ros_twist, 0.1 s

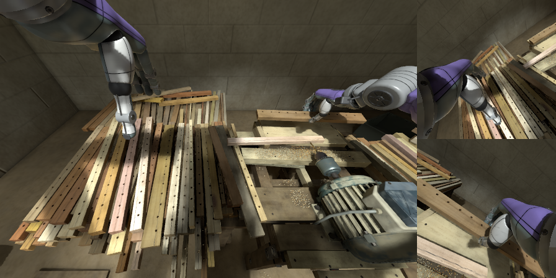R 707 -376 84, 22 2 -98, 98 1 22, 32, tips 15 23 124, 21 70 125, 4 70 125, -12 69 122. L 471 104 267, 0 0 -100, -100 0 0, 96, tips 15 12 123, 21 -106 124, 4 -106 125, -13 -107 122. Camera 276 0 386, 71 0 -71, 0 -100 0

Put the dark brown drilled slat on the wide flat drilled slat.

right_twist: {linear: {x: -0.185, y: 0.054, z: 0.016}, angular: {x: 0.12, y: -0.55, z: 0.44}}
right_gripper: {position: 0.017}
right_thumb: {thumb_x: 0.000, thumb_y: 0.000, thumb_z: 0.000}
right_index: {index_x: 0.000, index_y: 0.000, index_z: 0.000}
right_middle: {middle_x: 0.000, middle_y: 0.000, middle_z: 0.000}
right_ring: {ring_x: 0.000, ring_y: 0.000, ring_z: 0.000}
left_twist: {linear: {x: 0.000, y: 0.141, z: 0.044}, angular: {x: 0.00, y: 0.00, z: 0.00}}
left_gripper: {position: 0.096}
left_thumb: {thumb_x: 0.000, thumb_y: 0.000, thumb_z: 0.000}
left_index: {index_x: 0.000, index_y: 0.000, index_z: 0.000}
left_middle: {middle_x: 0.000, middle_y: 0.000, middle_z: 0.000}
left_ring: {ring_x: 0.000, ring_y: 0.000, ring_z: 0.000}
